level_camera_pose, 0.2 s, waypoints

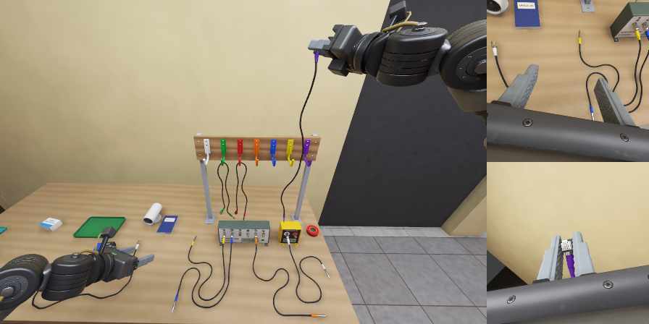R 184 -11 534, -44 -9 89, 80 42 44, 14. L -348 580 352, 23 71 67, 95 0 -33, 75. Base. Head 0 31. Camera 789, 0 52 85, 100 0 0
R546497384456491589580542544014 L413645338523571567595500467075 B500500500 E500500

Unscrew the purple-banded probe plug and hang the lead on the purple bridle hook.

R546497384456491589580542544000 E499501
